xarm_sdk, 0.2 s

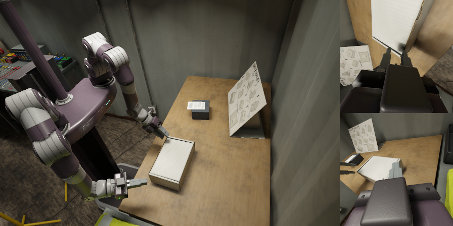R 461 -209 161, 82 53 -20, 51 -85 -14, 0. L 431 88 121, 59 6 -81, -81 -3 -59, 31. Base. Camera 802 -521 928, -34 66 -67, 93 35 -13
right.set_servo_cartesian([461.5, -208.7, 160.8, -144.6, -75.6, -3.2])
right.set_gripper_position(0)
left.set_servo_cartesian([431.0, 88.1, 121.0, -143.8, 1.5, -86.5])
left.set_gripper_position(278)
base.move(0.0, 0.0, 0.0)

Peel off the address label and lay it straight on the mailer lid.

right.set_servo_cartesian([461.2, -208.8, 160.6, -144.6, -75.6, -3.3])
right.set_gripper_position(2)
left.set_servo_cartesian([430.2, 138.6, 123.9, -139.6, 2.0, -84.9])
left.set_gripper_position(224)
base.move(0.0, -0.1, 0.0)
